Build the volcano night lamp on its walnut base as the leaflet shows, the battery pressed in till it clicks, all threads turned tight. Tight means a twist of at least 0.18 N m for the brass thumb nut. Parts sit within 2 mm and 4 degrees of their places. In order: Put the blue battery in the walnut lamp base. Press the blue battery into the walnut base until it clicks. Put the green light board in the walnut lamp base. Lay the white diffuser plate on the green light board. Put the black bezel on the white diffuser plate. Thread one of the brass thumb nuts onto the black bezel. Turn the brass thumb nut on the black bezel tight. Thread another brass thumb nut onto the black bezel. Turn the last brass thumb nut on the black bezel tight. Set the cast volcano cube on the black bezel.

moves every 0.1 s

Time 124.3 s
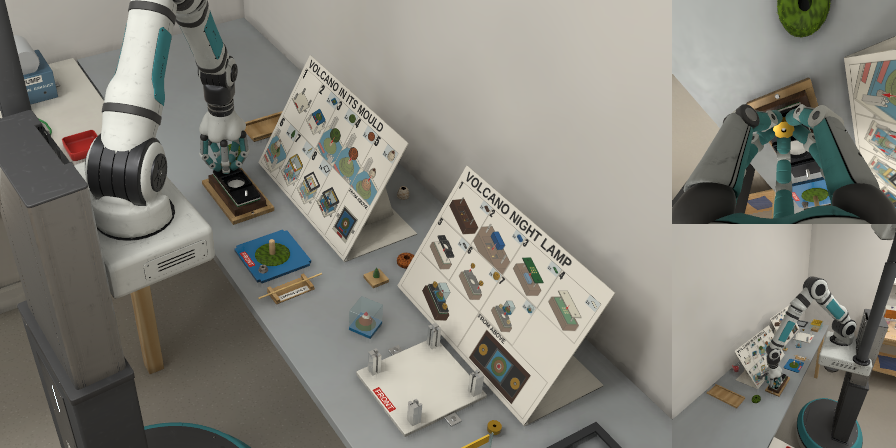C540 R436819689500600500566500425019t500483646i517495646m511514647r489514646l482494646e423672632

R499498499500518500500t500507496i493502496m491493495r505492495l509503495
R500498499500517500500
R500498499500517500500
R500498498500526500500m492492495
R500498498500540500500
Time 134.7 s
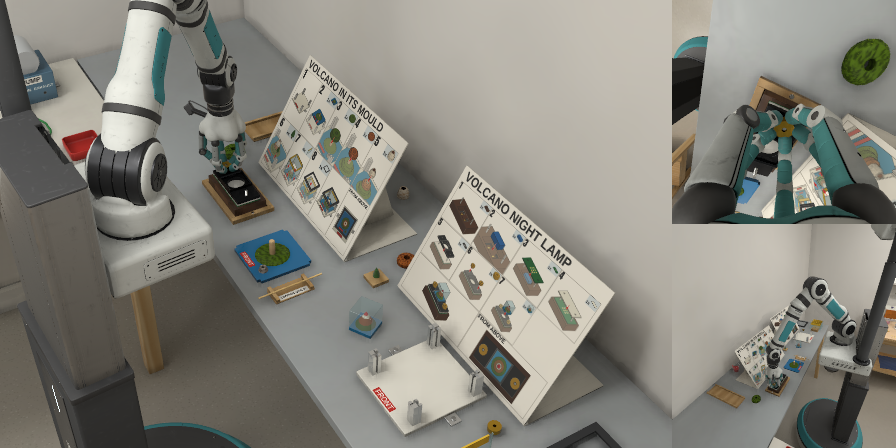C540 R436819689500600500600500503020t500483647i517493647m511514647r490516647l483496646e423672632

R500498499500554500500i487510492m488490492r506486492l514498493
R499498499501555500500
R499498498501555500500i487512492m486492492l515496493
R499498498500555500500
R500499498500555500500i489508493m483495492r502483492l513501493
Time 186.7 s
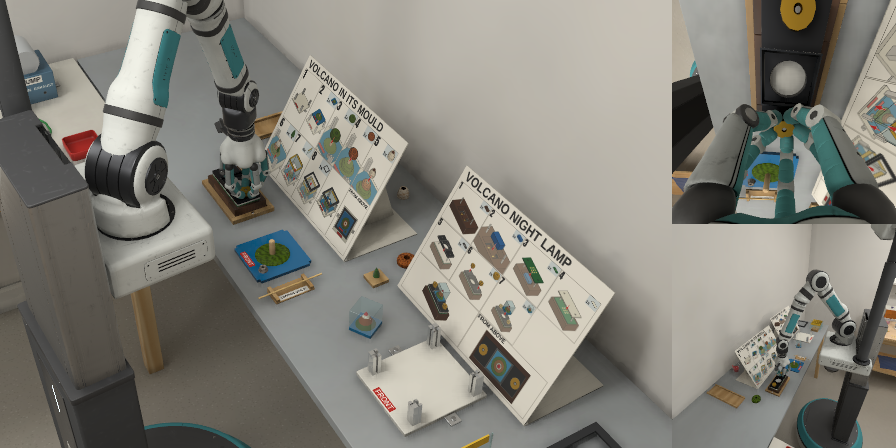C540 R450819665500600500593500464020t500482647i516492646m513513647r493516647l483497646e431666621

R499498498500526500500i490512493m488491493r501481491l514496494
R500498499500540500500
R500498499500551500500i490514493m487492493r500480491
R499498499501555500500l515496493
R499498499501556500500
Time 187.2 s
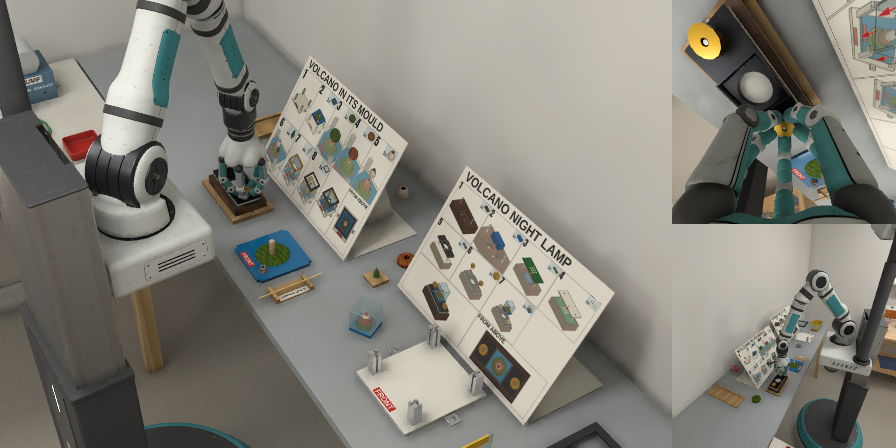C540 R450818665500600500539500408019t500483646i516491647m514512647r488513647l484494646e431666621

R499498499500556500500
R500499498500553500500i489513492m483494492r507483491l511503494
R500499498500536500500
R499499496i489509493m480496492r512488491l510505494
Rt500506497i490508493m480497492r514488490l509506494
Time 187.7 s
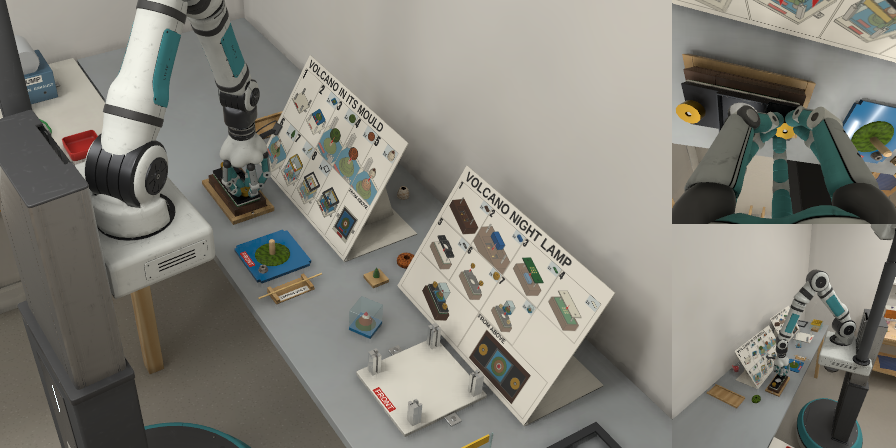C540 R450818665500600500479500402019t500485645i515496646m516510646r484512648l487491645e431666621

R498499496500501500500r515488489
Rr516488489l509506494
Ri491507494l509507494
R500499499500500500500
Rt500504498r518488489l509507495
Ri491506494
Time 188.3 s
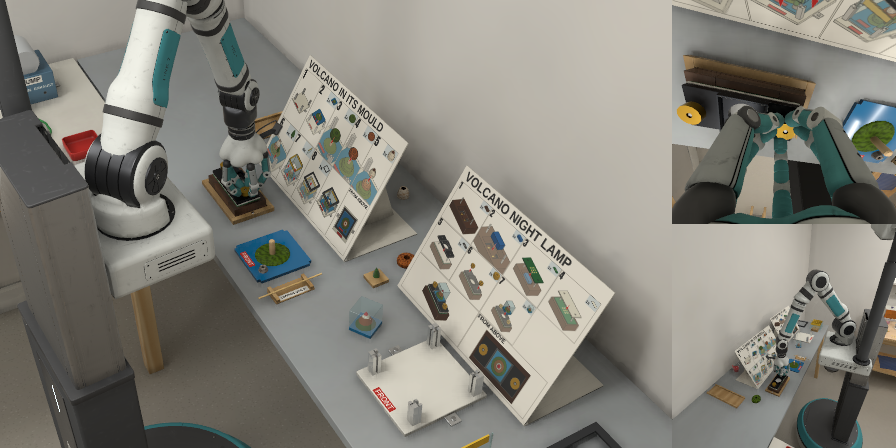C540 R450818665500600500478500402019t500486645i515496646m516510646r484513648l486492645e431666621

Rr519488489l508507495
R500499499l508508495
Ri491505495r520488489
Rt500503499
Rm480496492l507508495
hold
Rt500501499i495502497m492496496r509493495l504504498
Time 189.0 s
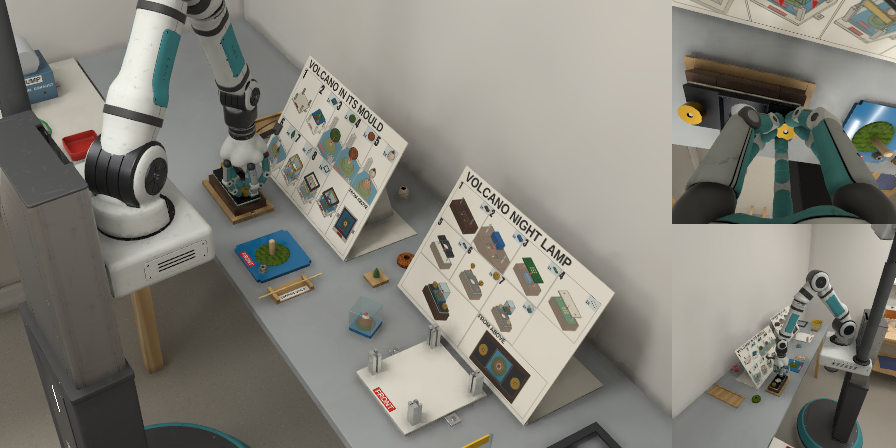C540 R450818666500600500478500402020t500486645i515496646m516510646r485514648l486493645e431666621

Rt500500499i500500499m500499500r500499500l501500500
Rt500499500i501500500m500501500r500501500l499500500
Rr500501500
Rt500499500i501500500m499502500r500501500l499500500
Rt500499500r500501500l498500500
Rt500495500i505499500m501505500r498505500l495499500
Rt500492500i507498500m501509499r499506499l491499500
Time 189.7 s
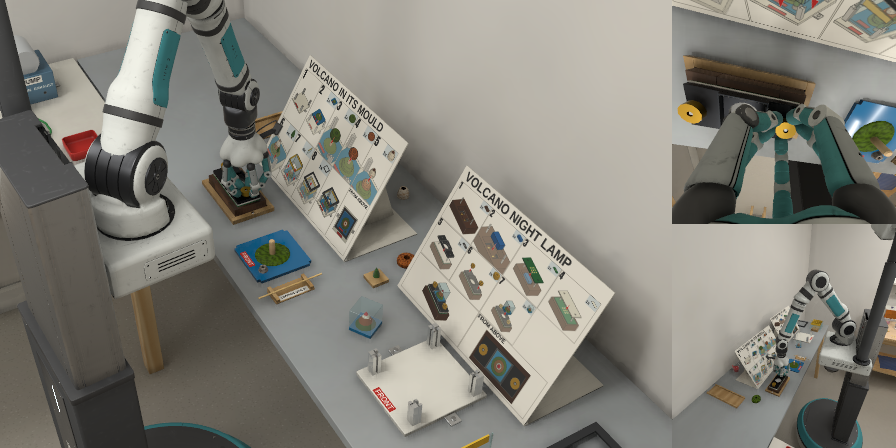C540 R450818666500600500478500402024t500484645i517494646m518512647r484516648l484491646e431666621

Rt500493501m500509499r500504499l493500501
Rt500495501m498506500r501502499l496501501
Rm497502501l498501501
Rr501500499
R499499498500496500500l498501501
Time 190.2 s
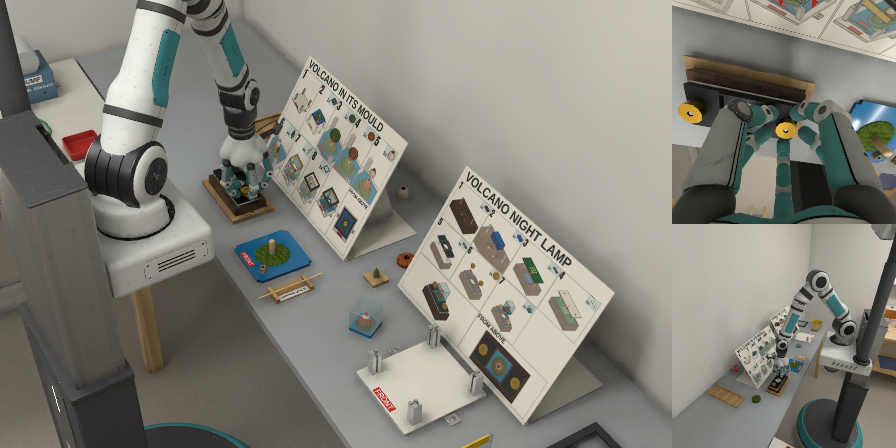C540 R450818666500600500478500402036t500475646i524492646m516521647r484520647l477492646e431666621

R498499496500488500500
R498499496500474500500l498500501
R499498497500459500500l499500500
R500497498500450500500
R500496499500446500500
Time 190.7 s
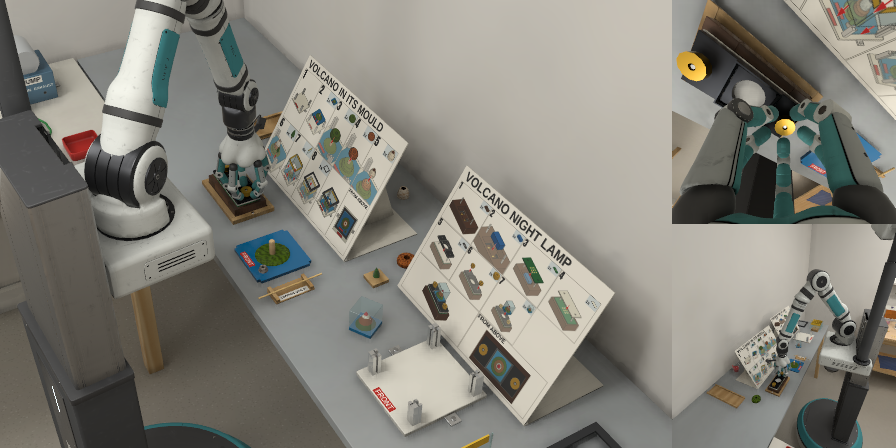C540 R450818665500600500533500406035t500475646i524492646m515520647r485520646l475493647e430665620

R500497499500446500500
R500498499500446500500
R500499498500446500500
R500499499500446500500
R500499499500458500500l501500500
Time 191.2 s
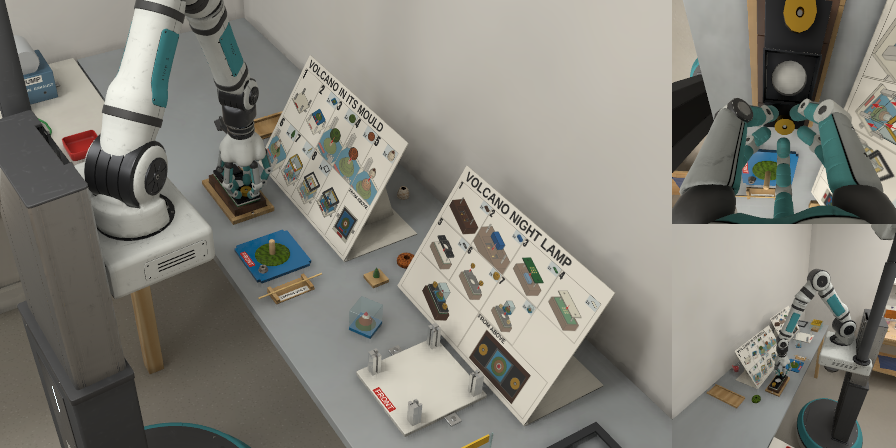C540 R450817665500600500597500476035t500475646i524492646m515520647r485520646l475493647e430665620

R499499499500479500500
R499499498500494500500
hold
hold
R500501499t500503500i497501500m497497500r502498500l504501500
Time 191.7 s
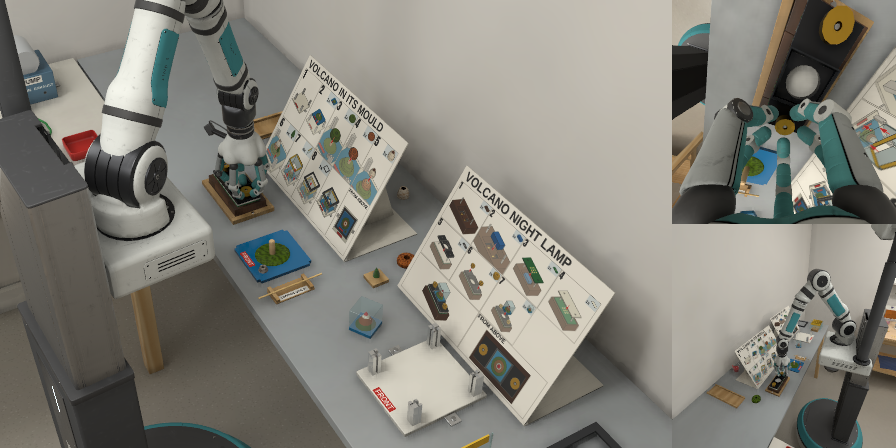C540 R450817665500600500600500495034t500475646i524492646m515520647r485520646l476493647e430665620

R500502499t500504500i496501500m496495500r503497500l505501500
R500502499t500505500i496501500r503497500l505501499
R500501499500501500500t500504500i495501500m496495499r503496500l506502499
R500500499500507500500t500504500i495501500m496495499r503496500l505502500
R500500498500513500500t500504500i495502500m499499499r501500500
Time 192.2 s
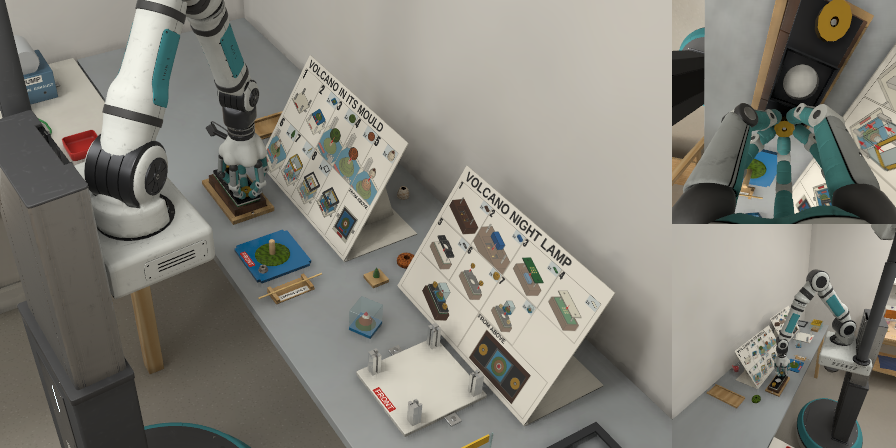C540 R450818665500600500599500488023t500481647i518494647m512515648r488517647l482495647e431665621

R500500498500516500500t500499500i495502500r500501500l499500500
R500500499500517500500t500502498i496502497m495495497r503495497l505501497
R500499499500518500500t500506496i491504494m492490494r506491495l511502494
R500499498500518500500t500508496i489505493m491488493r508488494l514503493
R499499498501518500500t500506497i491506494m492491494r506491495l512502494
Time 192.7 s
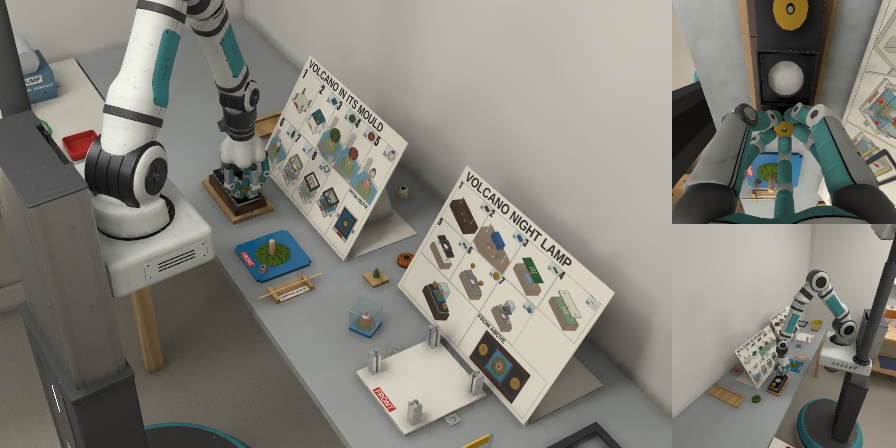C540 R450818665500600500591500458020t500483645i516491646m513513647r491516646l482497647e431666621

R499499499501518500500t500507497i490508494m489491494r505490495l513501494
R500499499500518500500t500508496i488510492m487490492r505488493l515500492
R500498499500518500500m486491492r504487493l516499492
R500499499500518500500m485492492l516498493
R500499498500518500500m483493492r502486494
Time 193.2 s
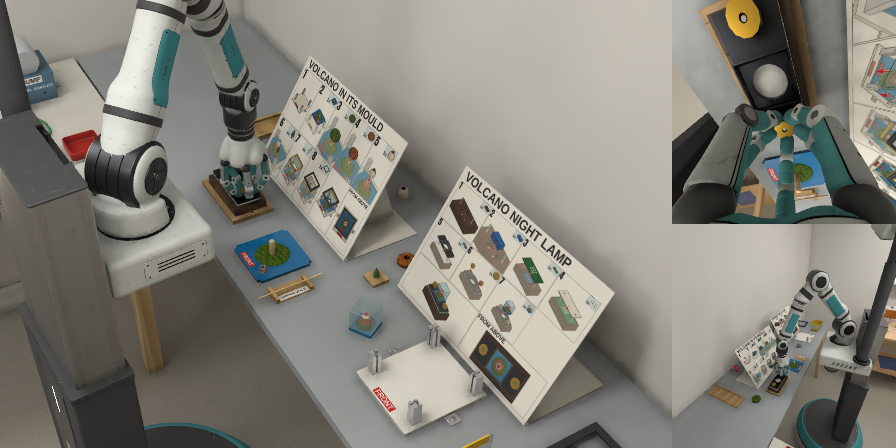C540 R450818665500600500572500431020t500483646i515492646m514511646r493517646l483496646e431666621

R500499498500518500500i490508494
R499499497500519500500m483495492r501484493l515500492
R498499497500520500500
R498499497500530500500i493509495m482497493r500483493l517498491
R498499497500544500500t501508496i494510496m481498493r498482493
